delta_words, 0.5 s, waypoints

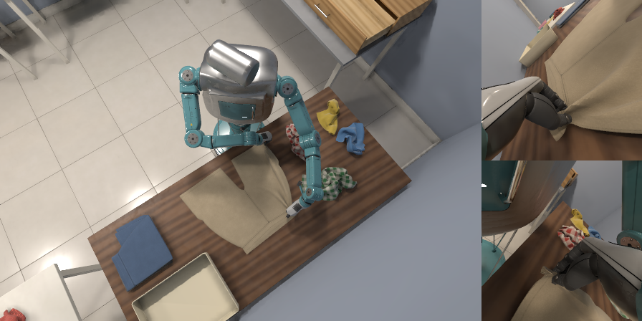R 136 1417 546, 0 100 0, 90 0 44, 0, tips 13 34 125, 21 48 125, 3 50 126. L 275 1470 157, -2 100 -1, 72 2 69, 2, tips 14 -35 125, 19 -51 126, 4 -53 124. Base. Camera 1487, 0 96 29, 100 0 0

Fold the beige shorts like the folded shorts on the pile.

R left 7 up 9 near 5 tipaway 0t507541479i497476487m503486492 L right 1 down 1 tipaway 0 close 2t506461480i499527486m501512494 B500500500
